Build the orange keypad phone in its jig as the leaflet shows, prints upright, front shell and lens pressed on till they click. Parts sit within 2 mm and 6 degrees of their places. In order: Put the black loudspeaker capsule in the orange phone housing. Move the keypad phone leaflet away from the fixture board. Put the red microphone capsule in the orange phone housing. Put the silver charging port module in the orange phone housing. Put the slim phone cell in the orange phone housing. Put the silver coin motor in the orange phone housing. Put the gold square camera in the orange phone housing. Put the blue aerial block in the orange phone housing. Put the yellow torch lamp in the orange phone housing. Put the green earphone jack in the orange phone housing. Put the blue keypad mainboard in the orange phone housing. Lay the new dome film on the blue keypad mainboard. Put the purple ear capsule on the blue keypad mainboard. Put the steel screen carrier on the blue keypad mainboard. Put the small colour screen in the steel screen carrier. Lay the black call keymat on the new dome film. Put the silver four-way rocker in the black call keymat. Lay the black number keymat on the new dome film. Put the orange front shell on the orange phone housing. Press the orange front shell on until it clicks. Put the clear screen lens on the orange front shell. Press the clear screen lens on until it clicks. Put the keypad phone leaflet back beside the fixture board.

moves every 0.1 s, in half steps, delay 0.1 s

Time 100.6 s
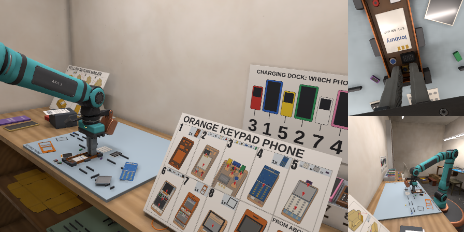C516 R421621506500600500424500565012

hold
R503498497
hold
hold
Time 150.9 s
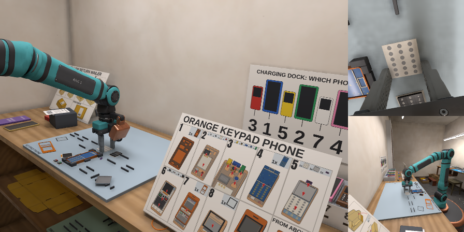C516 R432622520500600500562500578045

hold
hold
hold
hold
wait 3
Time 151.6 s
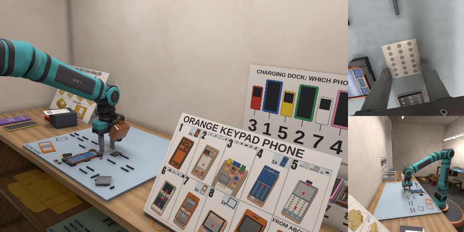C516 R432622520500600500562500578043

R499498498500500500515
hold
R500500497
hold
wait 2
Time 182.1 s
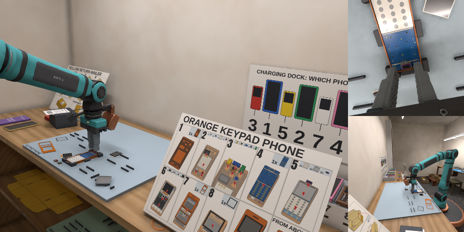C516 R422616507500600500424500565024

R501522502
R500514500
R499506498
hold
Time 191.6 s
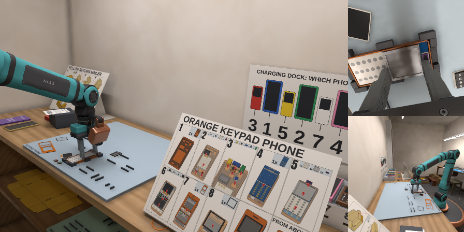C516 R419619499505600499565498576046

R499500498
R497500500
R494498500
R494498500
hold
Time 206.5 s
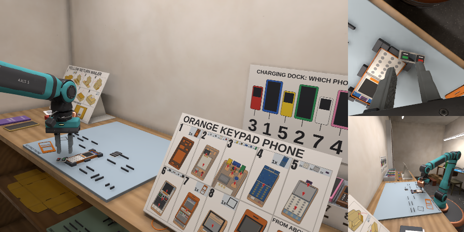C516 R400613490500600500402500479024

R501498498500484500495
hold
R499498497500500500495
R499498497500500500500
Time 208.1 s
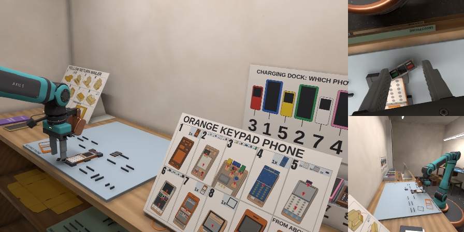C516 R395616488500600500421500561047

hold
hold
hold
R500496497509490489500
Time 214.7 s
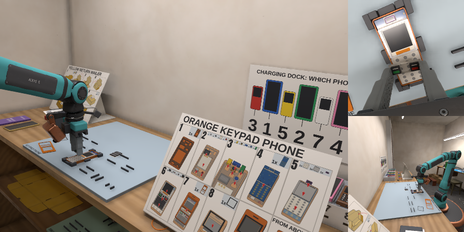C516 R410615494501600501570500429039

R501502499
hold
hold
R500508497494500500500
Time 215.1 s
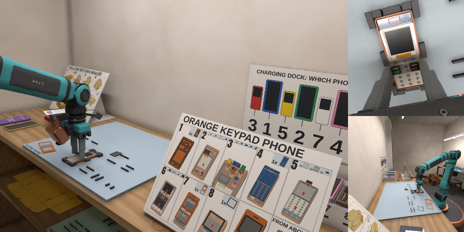C516 R411617494500600500576500435039

R499514496490500501500
R499516496490500501500
R497510497493500501500
hold
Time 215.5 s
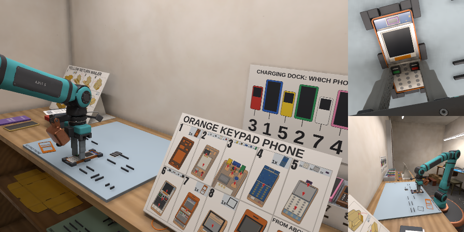C516 R411619494500600495576497435039

R499500498
R498500501
R498500504
hold
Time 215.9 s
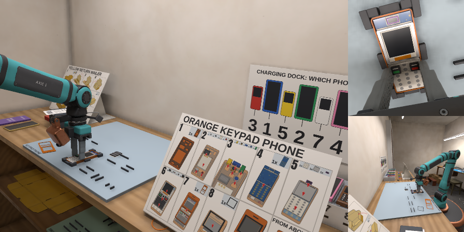C516 R411619494500600494576496435039

R500500503
R500500503503500500500
R498500501507500499500
R500500500509500498500
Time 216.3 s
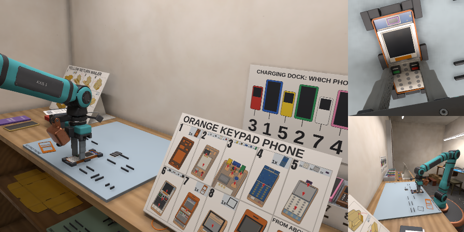C516 R411619494500600494576497436039

R499500498509500498500
hold
R499500498503500500510
R499498498500500500504
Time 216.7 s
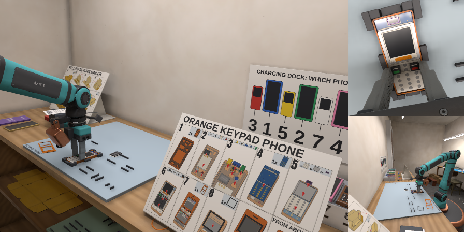C516 R411620494501600498576499435042

hold
R499498498
hold
R500496497
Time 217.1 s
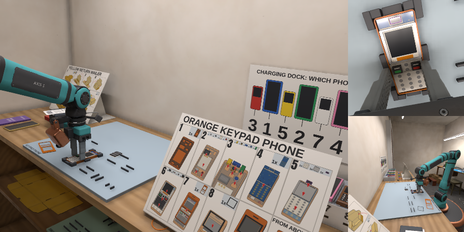C516 R411620494501600498576499435043

R499494498
R500490500
R500486500
R500484500
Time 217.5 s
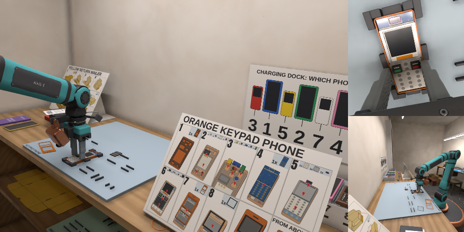C516 R411619494501600498576498435043

R500482497
hold
hold
hold
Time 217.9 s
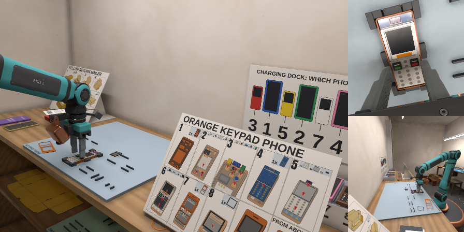C516 R411616494501600498576498435043

R499498498
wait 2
R531484503503510500476
R565472508504522502500
R604470513505546503500
R630476516507566504500
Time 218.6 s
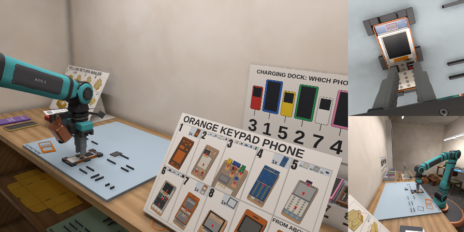C516 R415615495500600499573499432019

R643486517507582507500
R651494517508592509500
R652496517507596511500
R653498518507596514500
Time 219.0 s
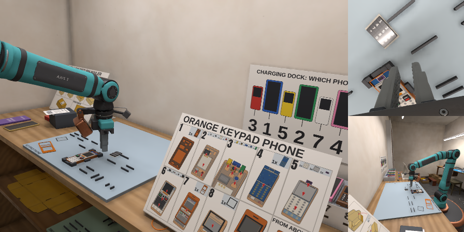C516 R437612498496600504539505408019

R655498517505596514500
R653498518504596515500
R653498518502596516500
R651498519503596518500
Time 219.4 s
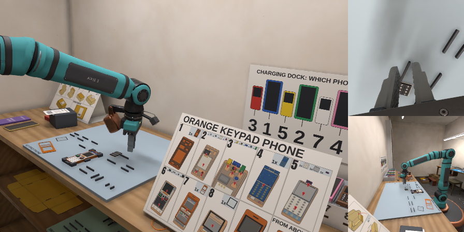C516 R463612501491599510483509402019

R651500519502594520500
R646504518501590520500
R628510515499570517500
R598516512499548511500
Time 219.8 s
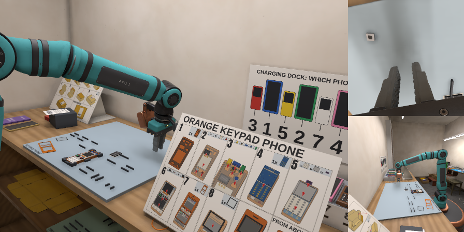C516 R488612504487598517434504425019

R558514508500526506500
R527508504
hold
hold
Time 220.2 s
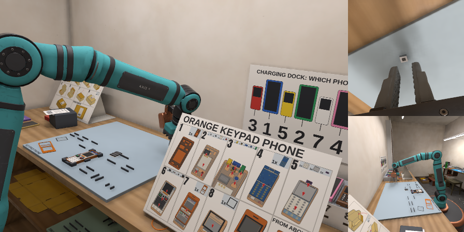C516 R501615506485597520419500441019

hold
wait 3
R494496501
hold
hold
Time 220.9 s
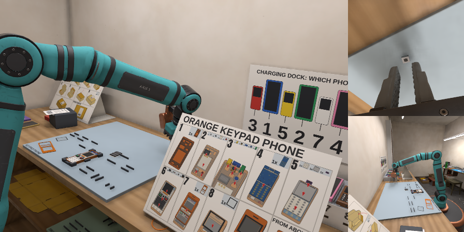C516 R502615506486597520419500441019

hold
hold
R498498499485500489500
R498498499471500479500
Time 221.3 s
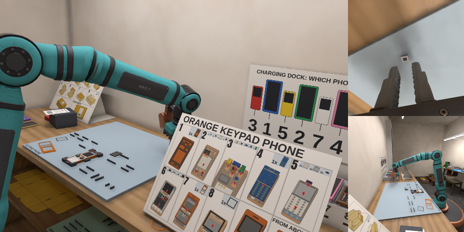C516 R502615506486597519419500441019

R497498500456500468500
R497498500450498463500
R499498502452498465500
R499496502459498468500
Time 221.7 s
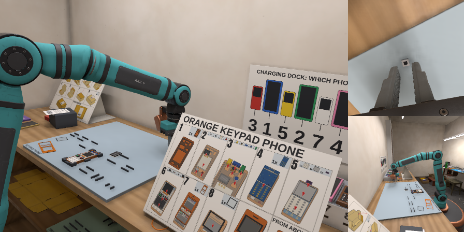C516 R501615506503600496419500441019

R499496502474500478500
hold
R498496499495500496500
hold
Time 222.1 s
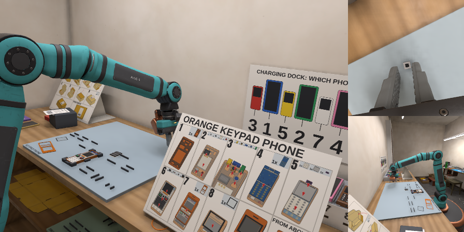C516 R502615506514597481420500441019

R498498499
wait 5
R500508493
R503520490
R504528488
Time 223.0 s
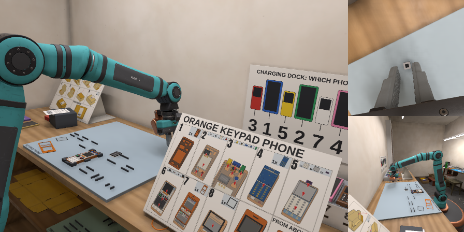C516 R502615506514597481420500440019

R503528492
R501520496
R500512497
R498506499
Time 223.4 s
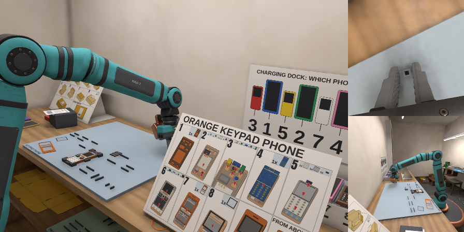C516 R503620505514597481420500440019

hold
hold
R498498499500500500497
hold
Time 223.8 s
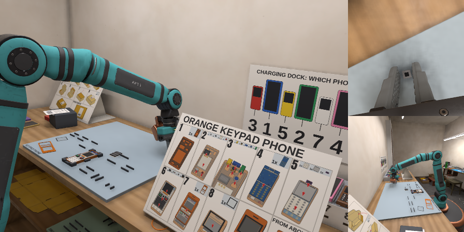C516 R503621505514597481420500440019

R498498499500500500497
hold
R498498499500500500497
hold
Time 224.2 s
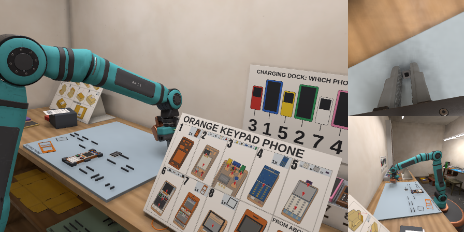C516 R503621505514597481420500440014

R498496499500500500497
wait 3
R498496499
R497490500
R488472499
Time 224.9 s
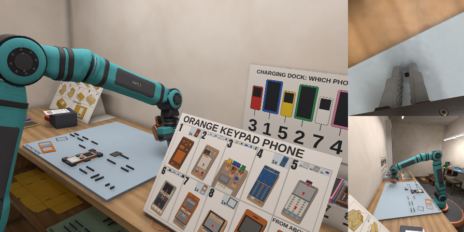C516 R503621505514597481420500440011

R475454497500498500500
R442444491
R407448488500494500500
R376464484500492500500
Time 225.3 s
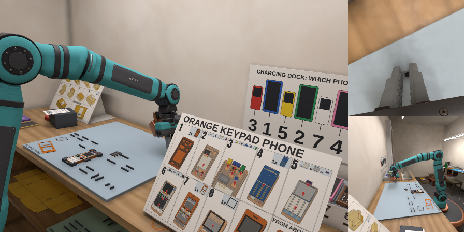C516 R499615504514597481420500440011

R362478483500490500500
R356490483500490500500
R353496481500490500500
R352498480500490500500
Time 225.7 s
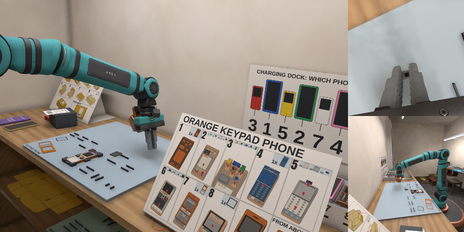C516 R478611502516597481423500436011

R351498480502488501500
R352498480501488501500
R352498481501488501500
R352500481500488503500
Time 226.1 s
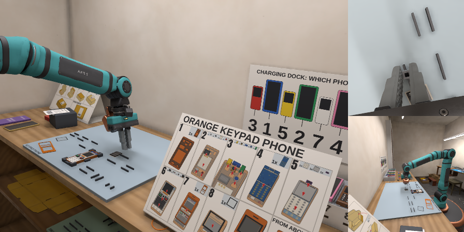C516 R453611499518597483428501431011

R353500481500488503500
R357506482500490503500
R368514482500492503500
R392526485501494501500
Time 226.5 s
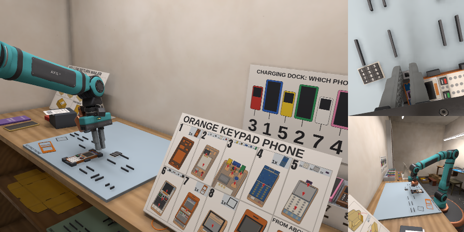C516 R429611496519597484433500426011

R420532488
R454524493
hold
R493504498498500501500
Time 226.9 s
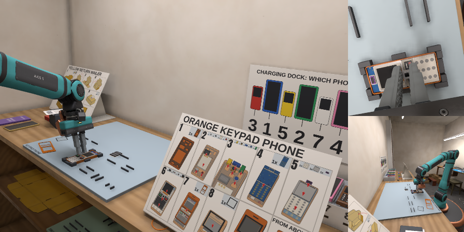C516 R414616494519597485435501424011

R497500500
hold
hold
R499506498
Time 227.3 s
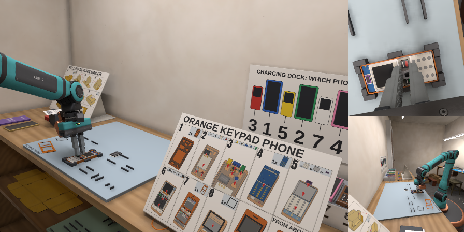C516 R413616494519597484435500424011

R497514497
R497514497
R497508497
R499504498
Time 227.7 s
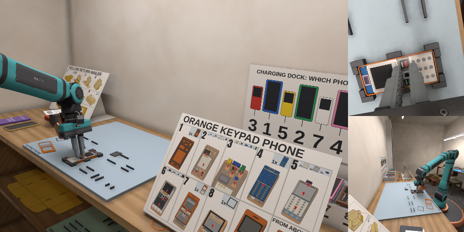C516 R413618494519597484435500424011

R499500498500498500504
hold
hold
hold
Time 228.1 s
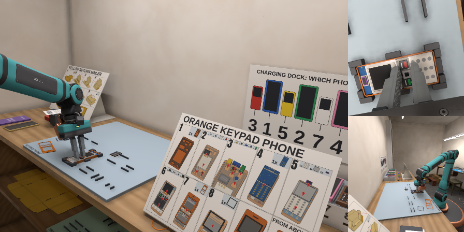C516 R413619494519597484435500424015

hold
R500498500
R501498502
hold
R503498500
R503498500
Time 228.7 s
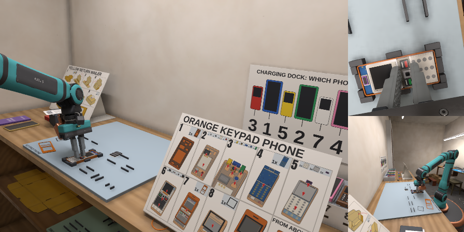C516 R413619494519597484435500424015

hold
R503498500
hold
hold
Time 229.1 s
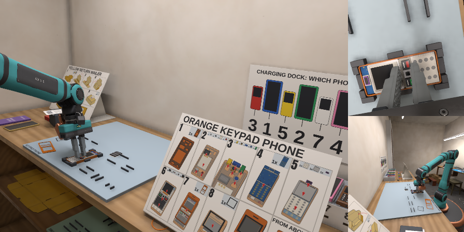C516 R413619494519597484435500424015

hold
hold
R497498497
R497496497
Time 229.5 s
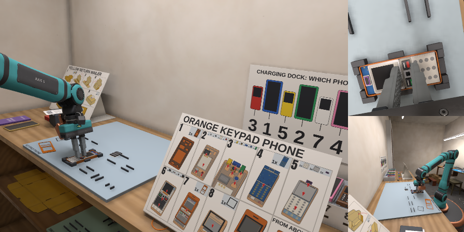C516 R413619494519597484435500424015

R497494497
R500490497
R500486497
R499484498
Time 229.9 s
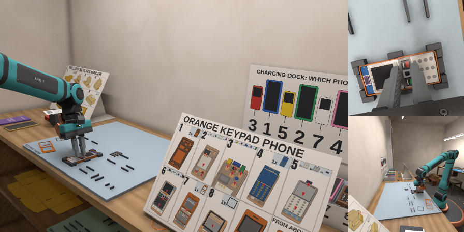C516 R413618494519597484435500424015

R499484498
hold
hold
hold
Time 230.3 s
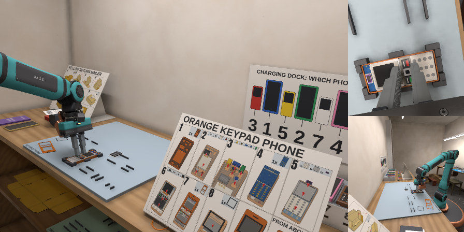C516 R413616494519597484435500424015

hold
R525488511503500503532
R552480524505498506500
R583478540512494514500
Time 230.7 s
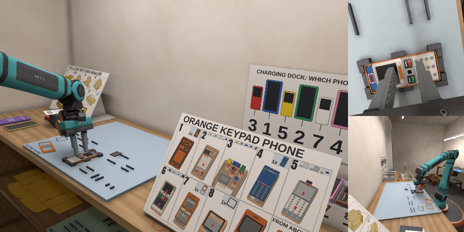C516 R415615495518597485436500424040

R601484548515492518500
R611492553519488523500
R612498554519488523500
R597508546516490518500
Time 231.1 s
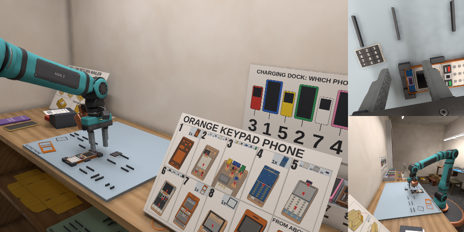C516 R432613503507600493440499420047

R576514535511494512500
R545512522
hold
hold
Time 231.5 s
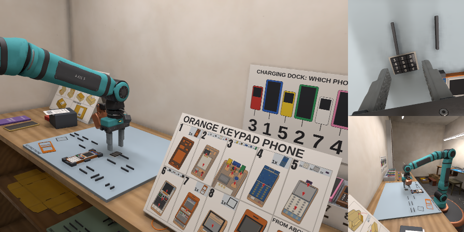C516 R444615509500600500442499418047

hold
hold
R500510497
R500520497
R500528497
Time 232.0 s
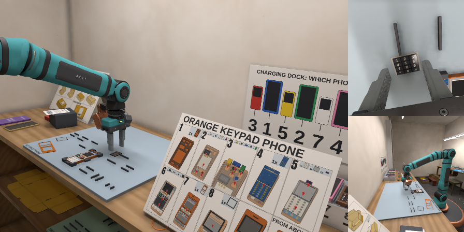C516 R444615510500600500442500418047

R499528498
R499522498
R499514498
R499508498
